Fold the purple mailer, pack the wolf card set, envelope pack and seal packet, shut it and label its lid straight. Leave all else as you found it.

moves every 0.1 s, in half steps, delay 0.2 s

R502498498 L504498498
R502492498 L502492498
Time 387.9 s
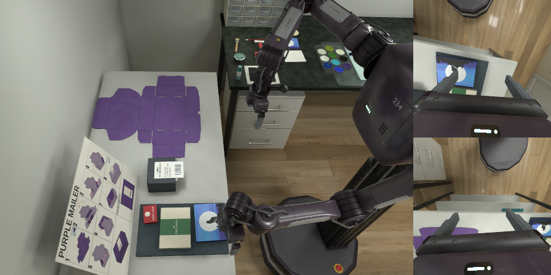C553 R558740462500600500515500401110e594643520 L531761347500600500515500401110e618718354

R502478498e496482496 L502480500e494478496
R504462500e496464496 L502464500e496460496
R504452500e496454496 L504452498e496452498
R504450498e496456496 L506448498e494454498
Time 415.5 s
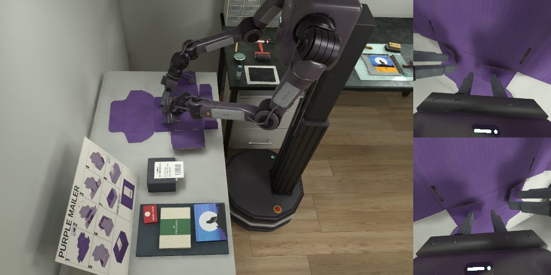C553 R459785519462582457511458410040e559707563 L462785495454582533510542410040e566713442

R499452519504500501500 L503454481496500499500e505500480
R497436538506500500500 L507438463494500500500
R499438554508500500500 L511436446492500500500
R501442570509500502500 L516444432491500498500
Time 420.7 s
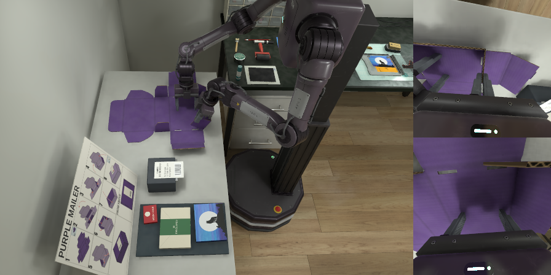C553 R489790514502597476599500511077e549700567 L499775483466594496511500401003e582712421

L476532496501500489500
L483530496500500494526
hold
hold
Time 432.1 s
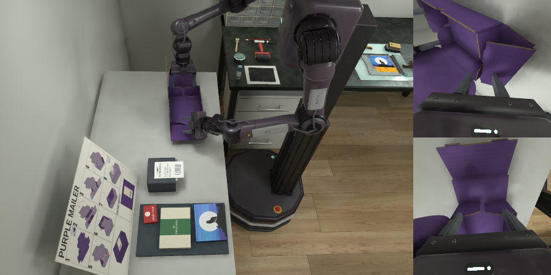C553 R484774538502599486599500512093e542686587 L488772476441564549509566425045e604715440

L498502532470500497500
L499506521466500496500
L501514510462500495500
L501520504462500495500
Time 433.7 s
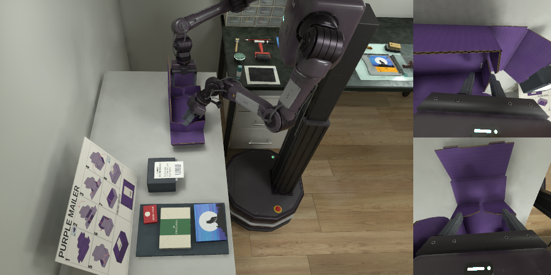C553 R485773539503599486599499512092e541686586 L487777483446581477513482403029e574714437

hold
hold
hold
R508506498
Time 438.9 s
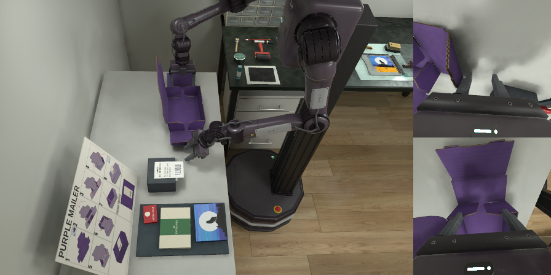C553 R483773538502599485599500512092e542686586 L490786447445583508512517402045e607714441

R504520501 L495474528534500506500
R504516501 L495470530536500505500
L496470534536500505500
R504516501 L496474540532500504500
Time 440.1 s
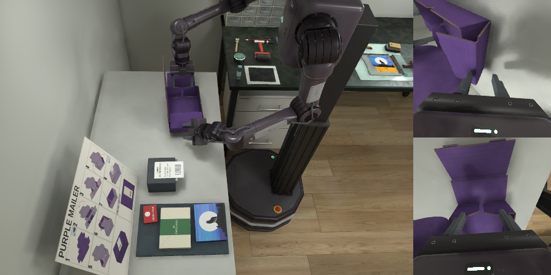C553 R483774538502599485599500512078e541686586 L488775468440563550509567426045e601715452

L495488536
L493486539496500499500e508498506
L496486534491500498500e513498493
L498490532485500498500e514498497
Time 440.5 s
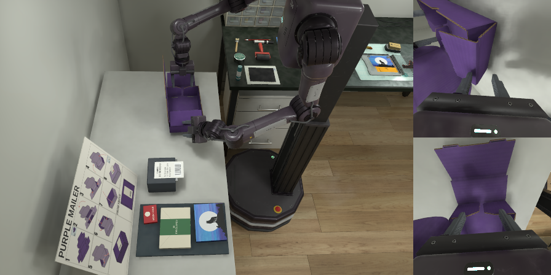C553 R483774538502599485599500512077e541686586 L487773472440562551509568427045e601714454

L496494534479500497500
L494496534472500497500
L496500532468500498500
L498508523466500496500
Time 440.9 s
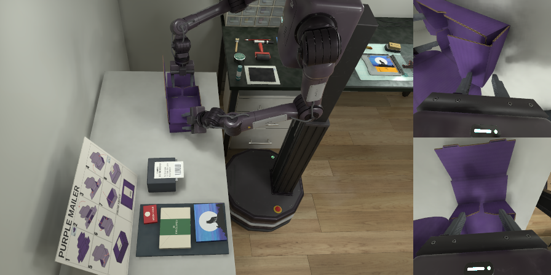C553 R483774538502599485599500512077e541686586 L486771479441568544510560421045e604714454

L501514510464500495500
L501522506464500495500
L501528504464500495500
L501532498461502493500
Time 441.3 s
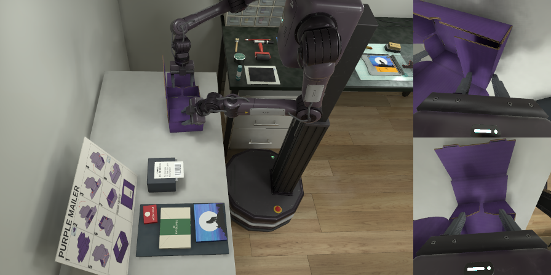C553 R483774538502599485599500512077e541686586 L486772484443578525512538408046e604714451

L502536491461502493500e445506485
L501534481462500495500e447504495
L503532479464498495500
L502532477466498496500
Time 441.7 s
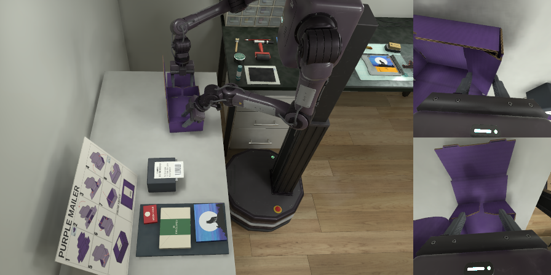C553 R483774538502599485599500512077e541686586 L486778484446584502512510401045e594716446

L500524484472500497500
L501516487483500496500
hold
hold
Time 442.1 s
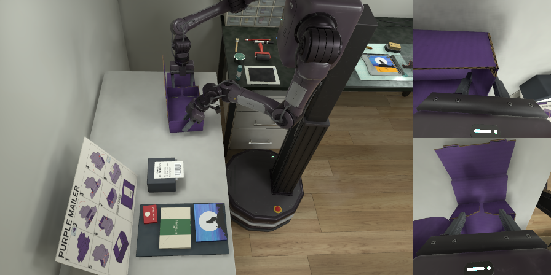C553 R483774538502599485599500512077e541686586 L486784481448584482512486402046e584716446

L500506494500500500462
hold
hold
hold
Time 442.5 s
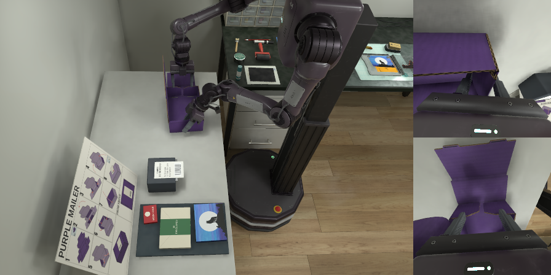C553 R483774538502599485599500512077e541686586 L486784481449583480512483402046e583716446

hold
L500502492498498499500
L500502498500500500500
L499510502506500500500
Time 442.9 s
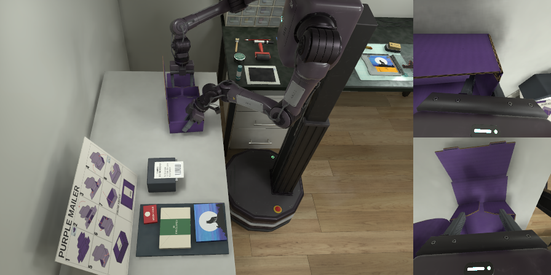C553 R483774538502599485599500512078e541686586 L486785480449583480512483402027e583716446

L499516502511500501500
L499522502513500501500
L499528502511500501500
L500534502508498500500
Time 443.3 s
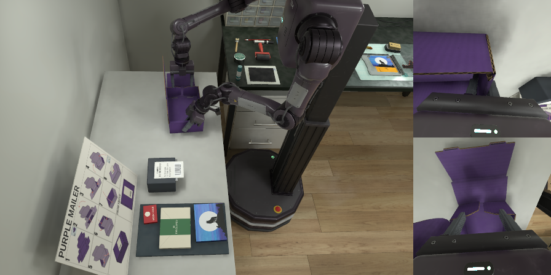C553 R483774538502599485599500512078e541686585 L486785480448584485512490401015e586716445

L503534503506498499500
L502536501502500500500
L500538502500502500500
L500538502
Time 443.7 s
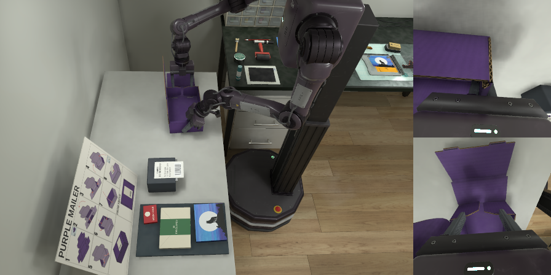C553 R483774538502599485599500512078e541686585 L486787480447585493513500401010e590716446

R507516502
L500532502
hold
hold
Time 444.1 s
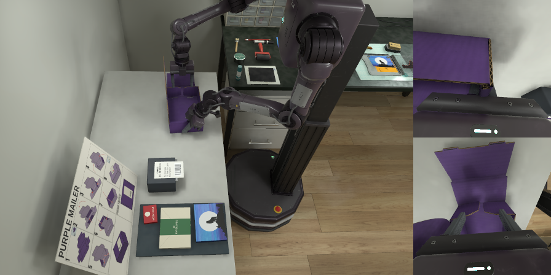C553 R483774538502599485599499512078e541686585 L486788480449585493513500401010e589716446

R514482513487514497500 L500526502
R519452528472530497500 L500520500
R509452545473544499500 L500514500
R506474556479556497466 L500508500
R503488559481562497500
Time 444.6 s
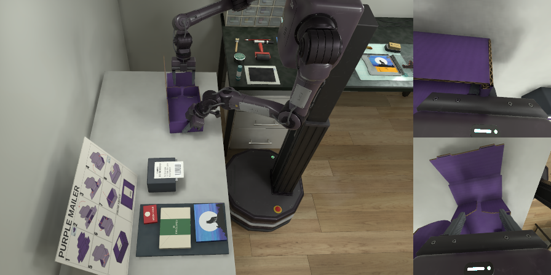C553 R485769541502597475600499501078e546686593 L486788480449586493513500401010e590716446

R501492560483562498500
R494496557486562502500
R484502558488564503500
R477508557491564506500
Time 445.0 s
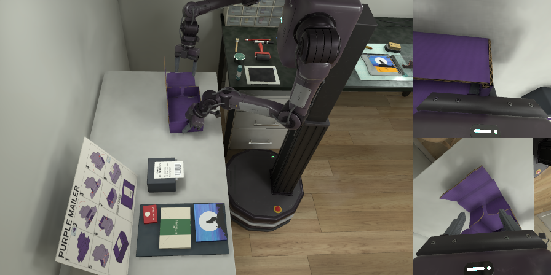C553 R485765554489592463591494458075e560687605 L486788480449586493512499401009e590716445

R475510556494564508500
R473510556494564508500
R473510556492564510500
R475510558494564510500
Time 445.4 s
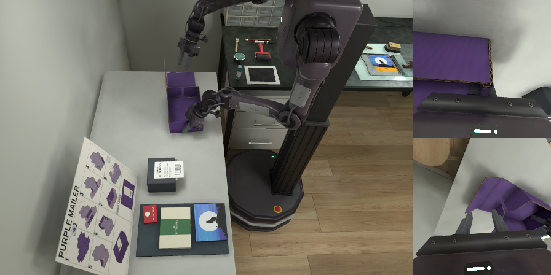C553 R480767567468589467561492421044e572688611 L486788480449586493512499401009e590716445

R478510553496560507500
R487504532497536505500
R496502509
hold
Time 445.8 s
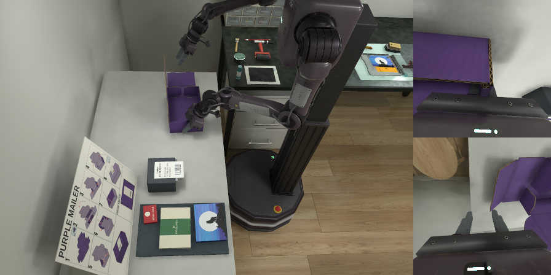C553 R475769580450585483518490402044e580691611 L486788480449586493512499401009e590716445

R501500496500500500500
hold
R502500491
R503504456
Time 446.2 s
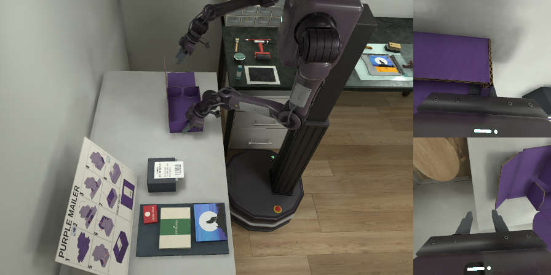C553 R474769581449585485513490401044e581691611 L486788480449586493512499401009e590716445

R506510418
R507514399
R506520402
R506534408500502502500
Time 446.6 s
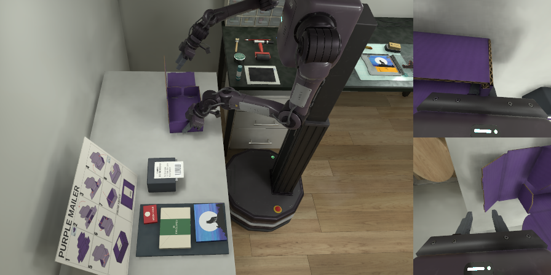C553 R475771569449585485513490401044e580694608 L486788480449586493512499401009e590716445

R507544414e483528457
R509532415500500500500
R508512426
R506500459
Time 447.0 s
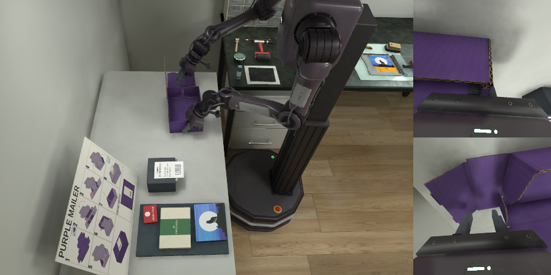C553 R476779549449584485512490401044e578701599 L486788480449586493512499401009e590716446

R501492498
R498480540
R495468571
R495466586
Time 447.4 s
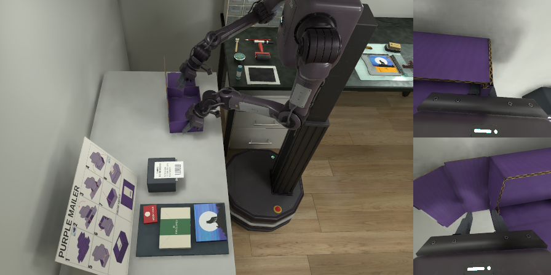C553 R476778544449584485512490401044e577703595 L486788480449586493512500401009e590716446

R495472586
R495482588
R495492588
R495504588e501474529
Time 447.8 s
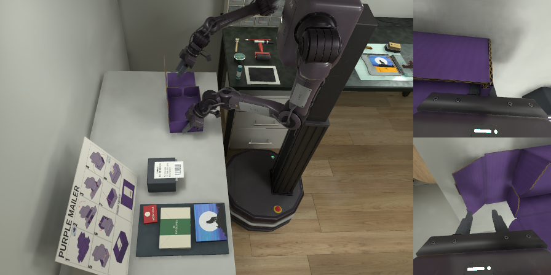C553 R475772562448584485512490401044e580698603 L486788480449586493512499401009e590716446

R498516581
R500544548498500500500
R502564508496500499500
R505544472485500498500
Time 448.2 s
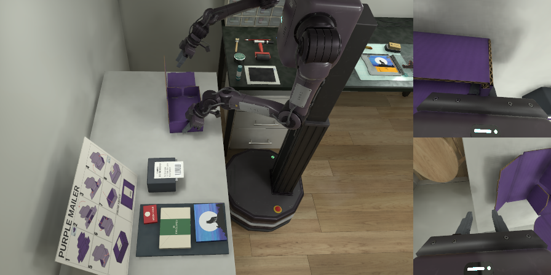C553 R474774581448584485512489401044e581693609 L486788480449586493512499401009e590716445

R506510449474500496500
R509496438468500496500
R510492432464500497500
R510490434464500497500
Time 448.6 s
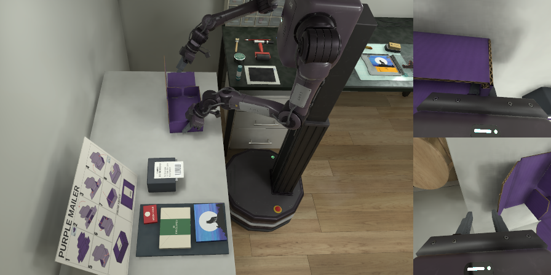C553 R475782575450582473512475404044e579696605 L486788480449586493512499401009e590716445

R509486436466500494500
R510482435466500494500
R509478438468500496500
R510480440472498497500
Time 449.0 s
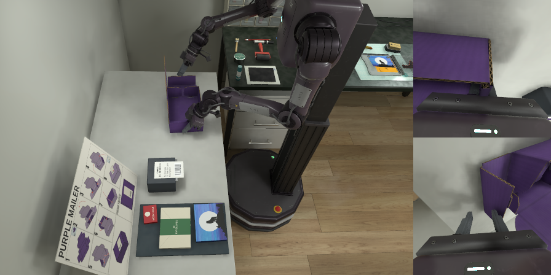C553 R477779561453574451510450414044e579699602 L486788480449586493512499401009e590716445

R508480442477498498500
R507482447485500500500
R507482453494500500500
R506484459500500500500
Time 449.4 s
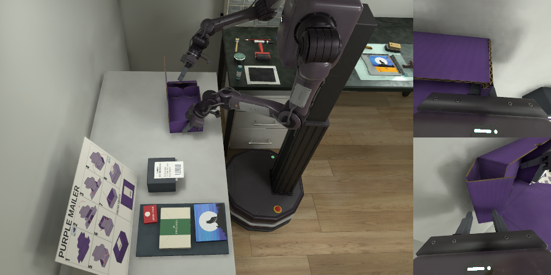C553 R478775548455564438509434426044e579702598 L486788480449586493512499401009e590716445

R505486464508500500500
R505490464515500502500
R505492464521500503500
R505498464528498503500
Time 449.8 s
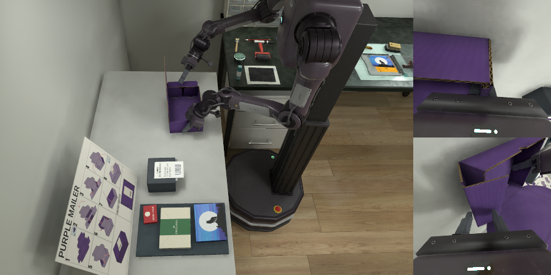C553 R479772540454565439509435424045e581703596 L486788480449586493512499401009e590716445

R504502466532498504500
R502508477534500504500
R501514487536500503500
R501520496538500505500e486500493
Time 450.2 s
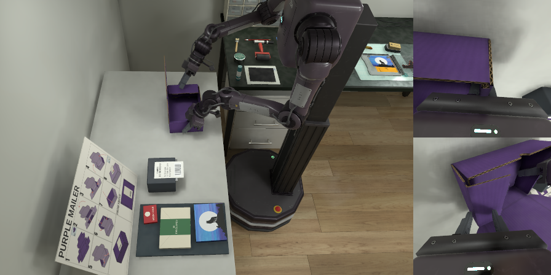C553 R480771533453575454511453412045e582704595 L486788480449586493512500401009e590716446

R501526496538500505500e483500492
R500530502538500505500
R500530508538500505500
R500532516538500505500
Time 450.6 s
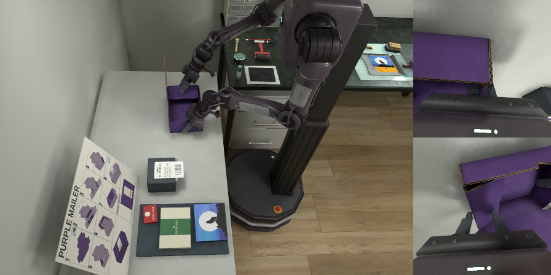C553 R480775532450583476512480403045e579705593 L486788480449586493512499401009e590716446

R499530521536500505500
R499530519534502504500
R499524513530502503500
R501518510519500501500
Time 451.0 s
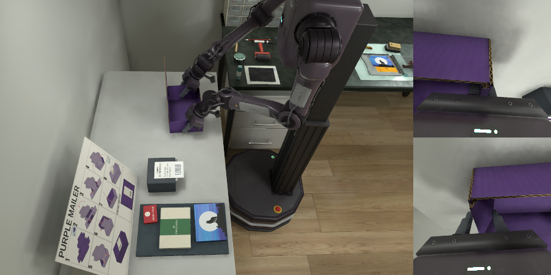C553 R480782535446584499513507401045e575705591 L486788480449586493512500401009e590716446

hold
hold
R501502506502502500463
hold
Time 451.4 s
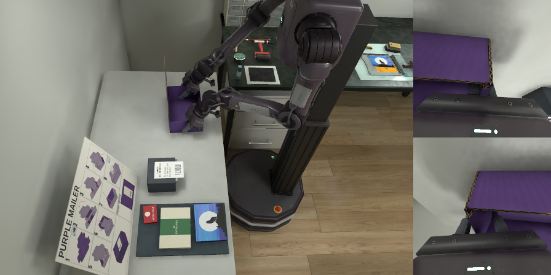C553 R480784536445583508512517402045e571704589 L486788480449586494512500401009e590716446

hold
R499502504500500500500
hold
hold
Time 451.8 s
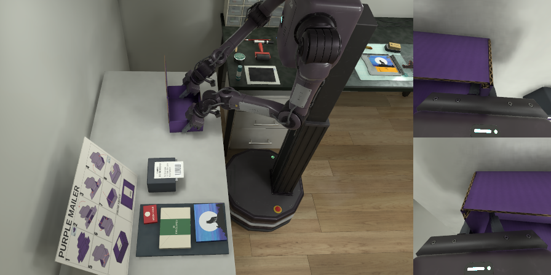C553 R480785536446584508512518402026e571705589 L486788481449586494512500401009e590716446

L501508496
R500508500498502499500
R502516500489502499500
R502522500487500499500
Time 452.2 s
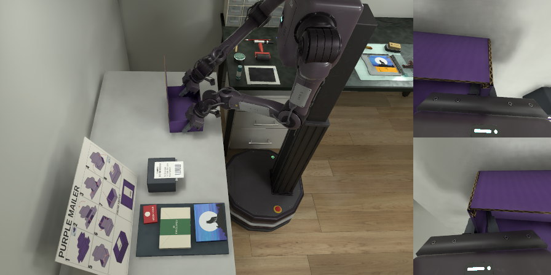C553 R480785537446584506513515402018e571705589 L486788480449586494512500401009e590716446

R502528500489500499500
R504534501493502498500
R504534501495502497500
R504536501
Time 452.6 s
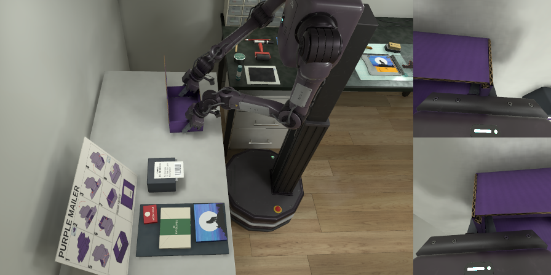C553 R479787536447584495513503401010e574705590 L486788480449586494512500401009e590716446

R502538501500500500497
R502536501500498500506
hold
hold
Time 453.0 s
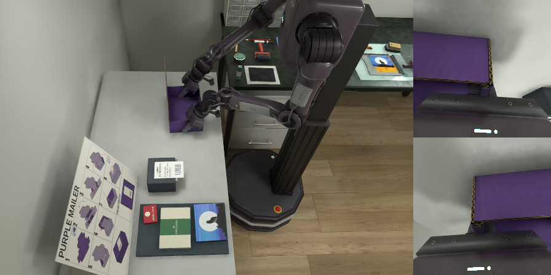C553 R480788536449586494512500401010e574706588 L486788480449586494512500401009e589716446

hold
R500530502499500504500
hold
hold
R502512500500500502500 L500500498500500502500
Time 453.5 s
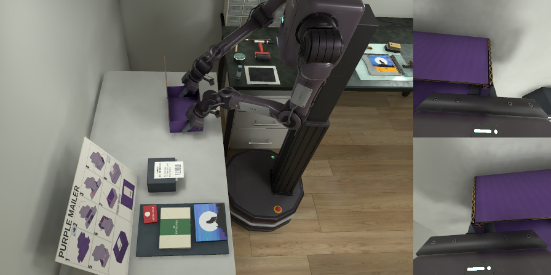C553 R480788536449586494512501401009e574706588 L486788480449586494512500401009e589716446

R505496495500500500500 L501494496500500500500
R514486476e500498502 L506484476499502502500
R523480453501502504500e499500494 L515478455
R533482436500504502500e498506482 L526484438501504504500
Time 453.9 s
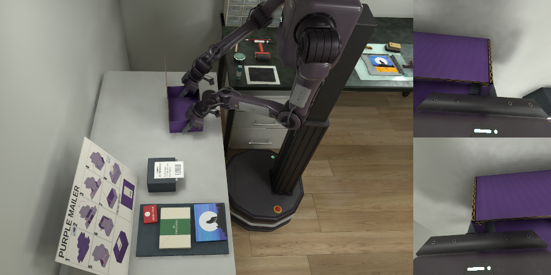C553 R480788536450587495512501401010e575706589 L486788480451587494512500401010e590716446

R536492431 L527492433500504502500
R534498430502504500500 L524498432500504500500
R530500432 L520500433500504500500
R530500432500504502500 L521500435500504500500
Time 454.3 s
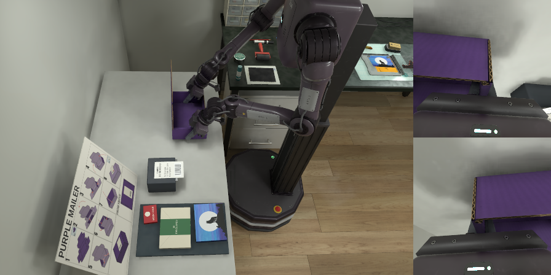C553 R487785522449586496509501400009e575707586 L491785466449586495509500400009e599715438

R533502434500504502500 L523500436
R532508438 L524508438500502500500
R528514448500502500500 L520514449500502500500
R517514469 L511514470
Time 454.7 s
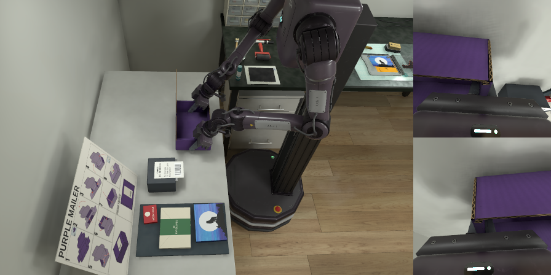C553 R493786508449586498506501400009e573710579 L496785451449586497506500400009e607713432

R506510490500500500521 L502510491500500500521
R502510500 L499506502
L499506502
hold
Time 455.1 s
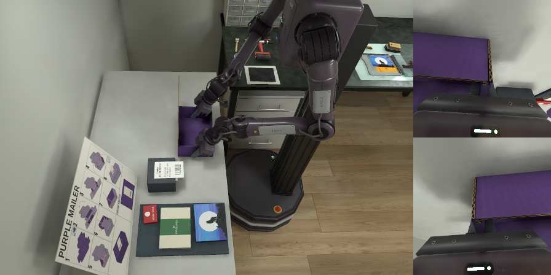C553 R496788502450587499504501400009e572711573 L498788446449586498504500400010e610711430

hold
L502504500
R504500501500500502525 L502498500500500500525
R505472503502500500500 L504472501500500498500
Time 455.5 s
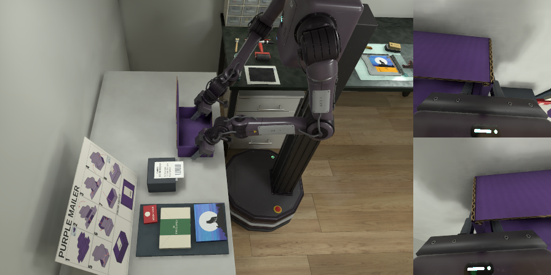C553 R496788502450587498505500400030e572711573 L498788446449586498504500400030e610712431

R505442505503500495500 L506442500500498494500
R507424502500500492500 L508426500499498490500
R509424502499500490500 L509424504499500490500
R505424503499500490500 L509424502499500490500
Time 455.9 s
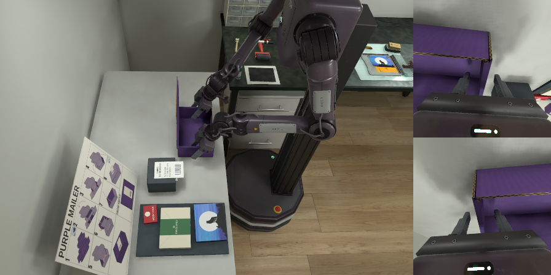C553 R497780502453588499505501400055e573711575 L498779446453588498505500400055e611711430

R504430501500500492500 L506432500499500490500
R502458501501502496500 L504458501
R502486501 L502486501
hold
